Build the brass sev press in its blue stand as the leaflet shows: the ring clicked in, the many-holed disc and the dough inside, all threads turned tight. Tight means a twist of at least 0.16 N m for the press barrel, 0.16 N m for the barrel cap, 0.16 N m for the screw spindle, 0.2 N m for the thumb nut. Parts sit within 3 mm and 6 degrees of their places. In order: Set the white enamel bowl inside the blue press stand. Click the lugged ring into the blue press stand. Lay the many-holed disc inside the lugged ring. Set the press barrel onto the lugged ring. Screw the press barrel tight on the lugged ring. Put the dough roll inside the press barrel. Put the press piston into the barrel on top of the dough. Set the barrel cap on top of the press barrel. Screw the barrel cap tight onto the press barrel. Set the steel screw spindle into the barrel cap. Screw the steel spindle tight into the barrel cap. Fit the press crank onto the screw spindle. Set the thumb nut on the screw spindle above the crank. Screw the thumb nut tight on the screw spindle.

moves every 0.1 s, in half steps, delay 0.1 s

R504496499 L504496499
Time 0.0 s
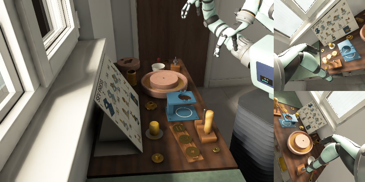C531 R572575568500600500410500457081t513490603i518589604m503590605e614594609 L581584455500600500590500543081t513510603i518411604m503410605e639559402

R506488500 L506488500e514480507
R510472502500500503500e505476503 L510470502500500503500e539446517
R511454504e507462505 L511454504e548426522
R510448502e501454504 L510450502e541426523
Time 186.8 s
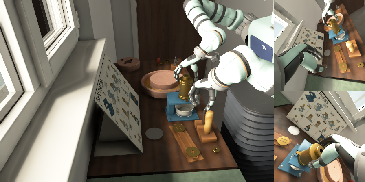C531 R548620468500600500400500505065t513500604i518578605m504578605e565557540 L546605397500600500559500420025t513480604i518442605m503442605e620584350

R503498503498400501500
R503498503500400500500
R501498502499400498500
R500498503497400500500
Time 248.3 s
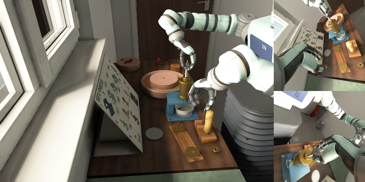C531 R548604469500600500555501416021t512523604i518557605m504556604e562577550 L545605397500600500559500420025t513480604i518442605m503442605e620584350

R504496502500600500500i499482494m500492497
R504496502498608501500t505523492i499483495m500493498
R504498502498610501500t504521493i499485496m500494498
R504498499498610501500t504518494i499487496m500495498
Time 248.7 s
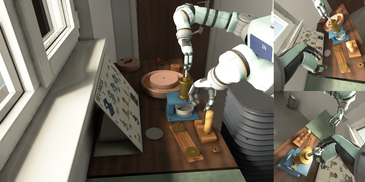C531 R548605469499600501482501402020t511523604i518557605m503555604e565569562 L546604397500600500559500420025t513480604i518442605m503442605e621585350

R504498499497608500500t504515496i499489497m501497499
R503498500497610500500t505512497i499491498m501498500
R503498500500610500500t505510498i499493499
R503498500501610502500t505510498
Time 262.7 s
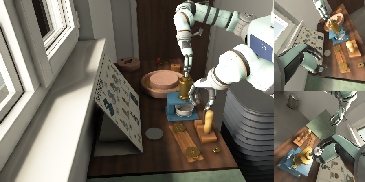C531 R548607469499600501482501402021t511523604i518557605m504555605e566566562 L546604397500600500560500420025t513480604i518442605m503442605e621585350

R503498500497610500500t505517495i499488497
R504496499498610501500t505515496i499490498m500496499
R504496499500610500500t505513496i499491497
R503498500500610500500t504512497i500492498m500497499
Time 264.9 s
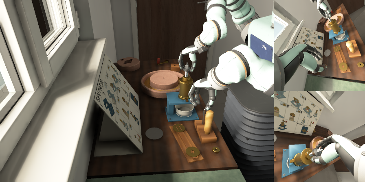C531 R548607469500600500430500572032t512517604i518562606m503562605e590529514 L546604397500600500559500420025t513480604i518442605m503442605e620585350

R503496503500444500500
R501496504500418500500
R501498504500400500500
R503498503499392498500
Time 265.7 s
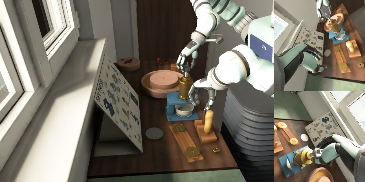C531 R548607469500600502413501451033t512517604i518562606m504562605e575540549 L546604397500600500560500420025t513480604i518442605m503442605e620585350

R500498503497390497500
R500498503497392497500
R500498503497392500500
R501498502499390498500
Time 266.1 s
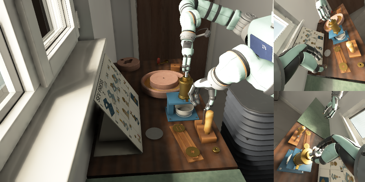C531 R548607469499600502477501403033t512517604i518562606m504562605e569559563 L546604397500600500560500420025t513480604i518442605m503442605e620585350

R503498500500390497500t500503500i500496500m500498500
R503498500499394496500t500505500i500494500m500496500
R503496500499408496500i500494500m500496500
R503498500499444498500t500504500i500498499m500496500
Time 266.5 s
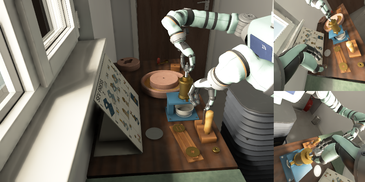C531 R548607469499600500553501415027t512520604i518559606m504559605e563573555 L545605397500600500560500420025t513480604i518442605m503442605e620585350

R504498502500484500500t501507498i499493498m500499499
R505498503500524500500t502518494i499487496m500496498
R504496505500556500500t502523492i499484495m500495498
R503496503500584500500
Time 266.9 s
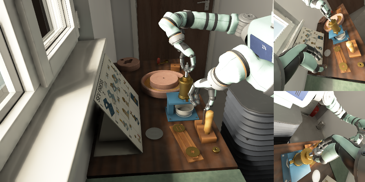C531 R548607469499600500555500416022t512522604i518557605m504556604e562575551 L545605397500600500559500420025t513480604i518442605m503442605e620585350

R504496502500602500500t504524491i499482494m500495498e523450560
R504496502500608500500t505523492
R503496500497608500500t505521493i500484495m500496499
R503496500497610500500t505519494i500486496m500497499
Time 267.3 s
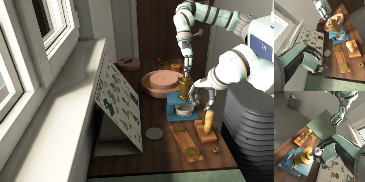C531 R548607469500600501483501402021t511523604i517557605m503556604e566565562 L546604397500600500560500420025t513480604i518442605m503442605e621585350

R504496502498610501500t505517495i500488497m500498500
R504496499498610501500t505515496i499489497
R504496499498610501500t505513496i499490497m500499499
R503498500501610502500t505512497m500499499
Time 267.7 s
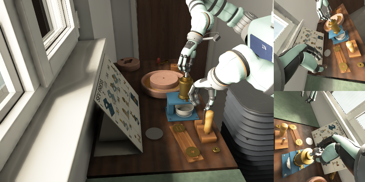C531 R548607469501600500416500446021t511523604i518557605m503556604e573545556 L546604397500600500559500420025t513480604i518442605m503442605e620585350

R502498499501612502500t505510498i499491498
R502496499501612502500t504512497i499490497m500498500
R503496500501610502500t505515496i499488497
R501496502501604502500t505516495m500497499
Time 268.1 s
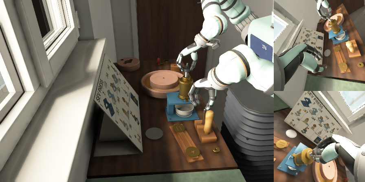C531 R548607469501600499403501526022t511522604i518557605m503556604e582531533 L546604397500600500559500420025t513480604i518442605m503442605e620585350

R501496502501592502500t504513496i499489497
R503496500501558502500t501504499i500496499m500499500
Rt500499500i500501500m500501500
Rt500498500i500501500m500502500
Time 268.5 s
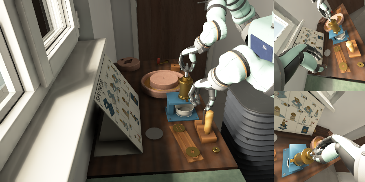C531 R548607469500600500431500572023t511522604i518558606m503556604e590528514 L546605397500600500559500420025t513480604i518442605m503442605e620585350

Rt500498500i500502500m500502500
Rt500498500i500502500m500503500
Rt500497500i500503500
Rm500501500
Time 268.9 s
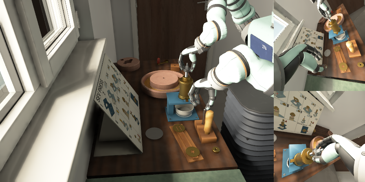C531 R548607469500600500431500572028t511520604i518560606m503559604e590529513 L546605397500600500559500420025t513480604i518442605m503442605e620585350

Rt501498500m500501500
Rm500501501
Rm500502501
hold
Rt501499500
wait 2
R501498502500472500500
R501498502500440500500
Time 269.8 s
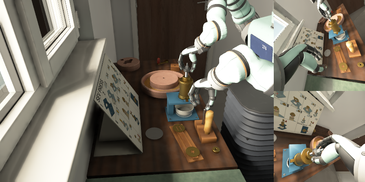C531 R548607468500600500429500570033t513517604i518562606m503562605e590529513 L546605397500600500559500420025t513480604i518442605m503442605e620585350

R501496504500416500500
R502496506500400500500
R503498503500392500500
R503498503499392498500
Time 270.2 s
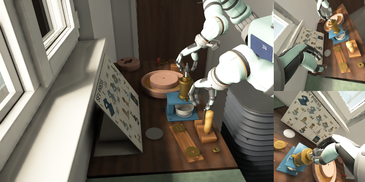C531 R548607469500600501401500511033t513517604i518562606m503562605e584529530 L546604397500600500559500420025t513480604i518442605m503442605e620585350

R503498503499392498500
R501498504497390500500
R500498503497390500500
R500498503499392498500
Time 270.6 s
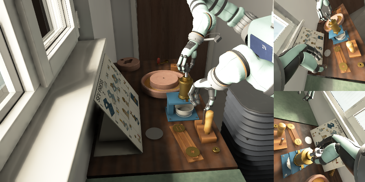C531 R548607469500600501425501434033t513517604i518562606m503562605e573544554 L546605397500600500560500420025t513480604i518442605m503442605e620585350

R500496503499390498500
R500496503499390498500
R501498502499390498500
R503498500499392498500t500502500i500496499m501497500
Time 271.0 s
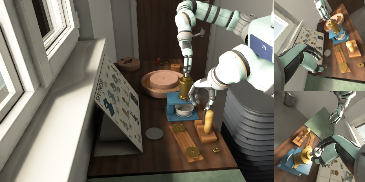C531 R548607469499600501497501400033t513517604i518562606m503562605e567562563 L546604397500600500560500420025t513480604i518442605m503442605e621585350

R503498500500396497500t500504500i500494499m501495500
R503498500500406497500i500495500
R503498500499442498500t500504500i500501500m500495500
R504498502499480498500m500496500
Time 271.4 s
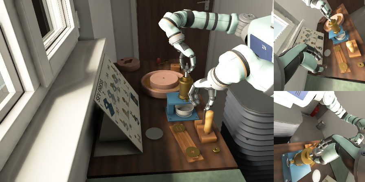C531 R548607469499600500564500423026t513520604i518558605m504557605e562574551 L546605397500600500559500420025t513480604i518442605m503442605e621585350

Rt500505499i499495499m500498499
R503496503502504499500t502520494i499484496m500494497
R504498502500528500500t504531487i499477492m500490495
R504498502500558500500t504531486m500489495
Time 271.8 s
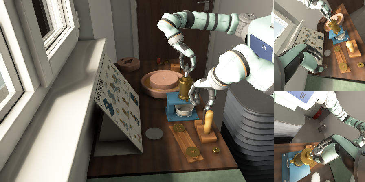C531 R548607469500600500564500423021t512522604i518557605m504555605e562575549 L546604397500600500559500420025t513480604i518442605m503442605e620585350

R503496503500584500500t504527490i499481494m500491497e515470556
R503496503500600500500t505530488i499480493m501490497
R504498502498608501500t505531487i498479492m501490496
R504498502498610501500t505530487
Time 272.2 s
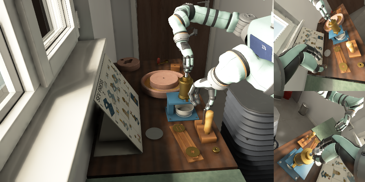C531 R548608469500600501503501400020t512523604i519556605m503554605e565568560 L546604397500600500559500420025t513480604i518442605m503442605e621585350

R504498502498610501500t505526490i498482494m500491497
R503498500498610501500t504523491i500484494m500493497
R503498500500608500500t504521493i500485496
R503498500500610500500t504519494i500487496m501494498
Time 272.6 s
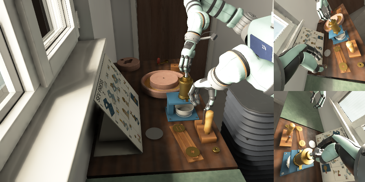C531 R548608469500600500429501430020t511523604i518556605m503554605e572548559 L546604397500600500559500420025t513480604i518442605m503442605e620585350

R503498500500612503500t504518494
R503498500500610503500t504517495i499488496m501495498
R503498500501610502500e556446372
R503498500503610500500t504518495m500494498
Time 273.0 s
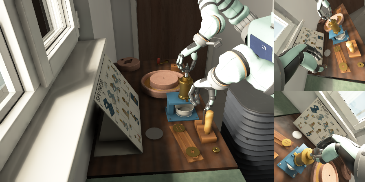C531 R548608469501600499400501505021t511522604i518556605m503555605e580533538 L546604397500600500559500420025t513480604i518442605m503442605e620585350

R503496500504606502500t505520494i499486496
R504496502501594502500t507521493m500492498
R504496502501556502500t509521493i499486495m501492497
R504496502501520502500t511520493
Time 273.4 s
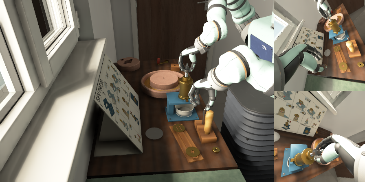C531 R548608468500600499428500569020t507523604i518556605m503556606e591528515 L546605397500600500559500420025t513480604i518442605m503442605e620585350

Rt511519494i499487496
hold
Rt509515496i498490497m500493498
R504498502t503505499i499497499m500498499
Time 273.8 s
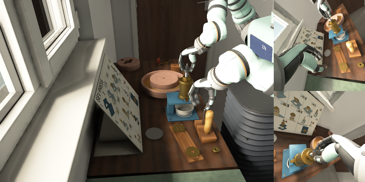C531 R548608469499600500430500572020t507523604i519555605m504556605e592528512 L546604397500600500559500420025t513480604i518442605m503442605e620585350

Rt500499500i499500500m500501500
Rt500499500i500501500m500501500
Rt500498500i500501500m500501500
R503498503t500498500i500502500m500502500
Rt501494500i499505500m500505500
Rt503495501i499506500
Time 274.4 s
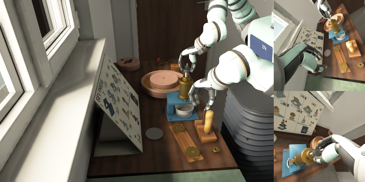C531 R548608469499600500431500572026t507520604i519559606m504559606e592528512 L546604397500600500559500420025t513480604i518442605m503442605e620585350

Rt504496501i499504500
Rt504498501i499501500
hold
Rt502500500i500499500
hold
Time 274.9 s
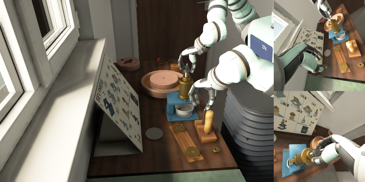C531 R548608469499600500431500572035t512515605i518563606m504563606e592528512 L546604397500600500559500420025t513480604i518442605m503442605e620585350

hold
R503496503
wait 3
R501478502
R501454504
R502434514500498500500
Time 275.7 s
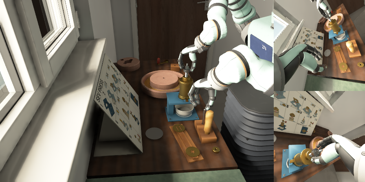C531 R548605468499600500431500572035t512516605i518563606m504563606e592527512 L546605397500600500559500420025t513480604i518442605m503442605e620585350

R501428531500492500500
R494462563500480500500
R490504589500466500500
R487526601502462499500e466506620
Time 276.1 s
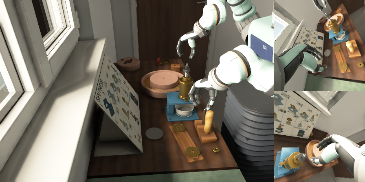C531 R547595478499600500423499564035t512516605i518563606m504563606e595521523 L546604397500600500559500420025t513480604i518442605m503442605e620585350

R489534603502464499500
R490536599500464500500
R492534597500464500500
R492534600500464500500
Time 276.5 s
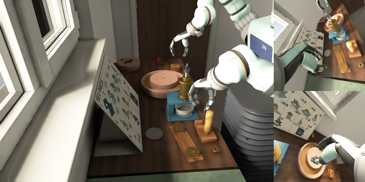C531 R544603500500600500408500539035t512516605i518563606m504563606e589524551 L545605397500600500559500420025t513480604i518442605m503442605e620585350

R490536601500464500500
R490536601500466500500
R489534600500466500500
R489534600503464500500
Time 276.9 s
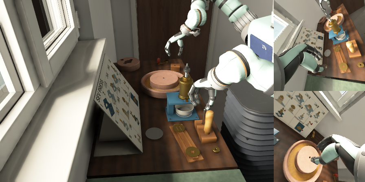C531 R542611522500600499401500513035t512516605i518563606m504563606e592536580 L546604397500600500560500420025t513480604i518442605m503442605e620585350

R490536599503464500500
R490536599500464500500
R489534600500464500500
R489534600500464500500
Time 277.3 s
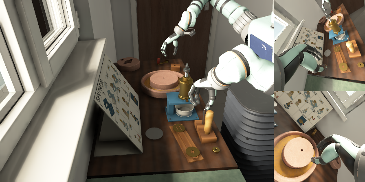C531 R539620543500600500401500485035t512516605i518563606m504563606e605552601 L546604398500600500560500420025t513480604i518442605m503442605e620585350

R489534600500464500500
R490534599500464500500
R490534599501462502500
R489534600503462500500
